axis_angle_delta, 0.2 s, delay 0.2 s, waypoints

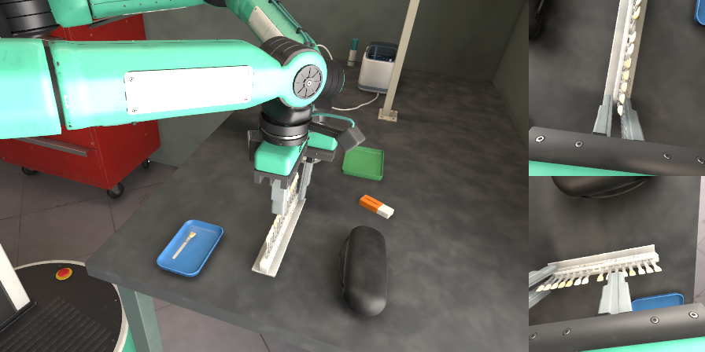R 649 222 80, 2 -1 -100, 18 -98 1, 0. L 629 339 22, 6 -34 -94, -98 -19 0, 12. Camera 827 -174 438, -38 72 -58, 87 49 4

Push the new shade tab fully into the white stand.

right position: 0.1 0.0 -0.3; rotation: 0.74 -0.67 -0.02 0.1; gripper: 0.0
left position: 0.0 0.0 0.0; gripper: 0.0
